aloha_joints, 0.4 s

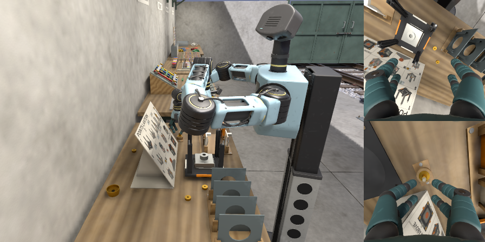R joints 90 38 -114 78 -85 66 44, 540 -228 64, 1 0 -100, -100 7 -1, 28, tips 19 -22 131, 19 22 131, -19 22 131, -19 -22 131. L joints 93 46 -72 130 105 -103 39, 329 119 296, -1 -1 -100, -68 74 -1, 102, tips 19 59 131, 19 -59 131, -19 -59 131, -19 59 132. Torso joints 735. Base. Camera 145 1013 676, 27 -88 -39, -96 -29 0
[1.620, 0.796, -1.255, 2.266, 1.831, -1.802, 0.681, 0.91, 0.019, 0.059, 0.131, 0.019, -0.059, 0.131, -0.019, -0.059, 0.131, -0.019, 0.059, 0.132, 1.569, 0.661, -1.991, 1.370, -1.489, 1.152, 0.766, 0.25, 0.019, -0.022, 0.131, 0.019, 0.022, 0.131, -0.019, 0.022, 0.131, -0.019, -0.022, 0.131, 0.735, 0.000, 0.000, 0.000]

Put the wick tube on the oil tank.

[1.499, 1.142, -1.108, 2.357, 1.841, -1.872, -0.616, 0.91, 0.019, 0.059, 0.131, 0.019, -0.059, 0.131, -0.019, -0.059, 0.131, -0.019, 0.059, 0.132, 1.569, 0.661, -1.991, 1.370, -1.490, 1.152, 0.767, 0.25, 0.019, -0.021, 0.131, 0.019, 0.022, 0.131, -0.019, 0.022, 0.131, -0.019, -0.022, 0.131, 0.736, 0.000, 0.000, 0.000]
